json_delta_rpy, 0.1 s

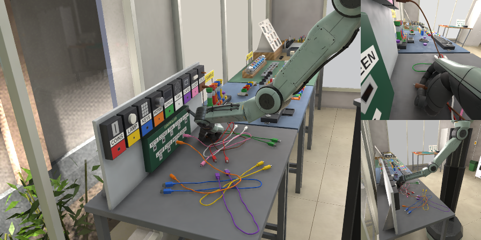R 298 -649 848, 19 -46 -87, -93 -37 0, 1, tips 22 41 128, 24 68 130, 8 53 79, -13 50 70. Base. Camera 831 767 1550, -26 -89 -36, -95 31 -8

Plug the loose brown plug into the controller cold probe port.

{"arm": {"grip": 0.00, "thumb": {"thumb_x": -0.2, "thumb_y": 2.2, "thumb_z": -1.0}, "index": {"index_x": 0.6, "index_y": -2.0, "index_z": -0.9}, "middle": {"middle_x": 0.0, "middle_y": 1.0, "middle_z": -1.7}}}
